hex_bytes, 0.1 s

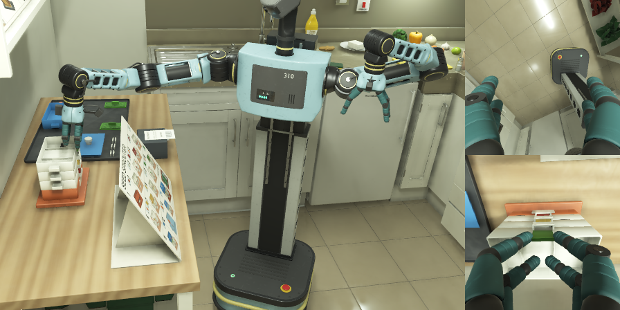R -488 745 1381, -14 99 -1, 15 2 -99, 25, tips 19 -20 131, 19 21 131, -19 11 129, -19 -11 128. L 444 602 1381, 0 100 0, -93 0 36, 112, tips 19 66 131, 19 -66 131, -19 -66 131, -19 66 131. Base. Camera 927, 2 49 87, 100 -4 0

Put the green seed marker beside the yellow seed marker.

7FA7FC82B800800800E7B800800800800800800800800800800800800800800800800800800000800800800800800800800800800800800800800800800
